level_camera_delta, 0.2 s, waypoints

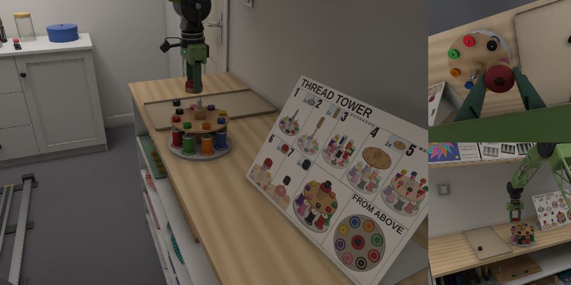R -62 381 1039, 0 100 0, -35 0 94, 53. Base. Camera 1369, 0 48 88, 100 0 0

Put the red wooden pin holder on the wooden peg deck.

R513483462500500500490 B500500500
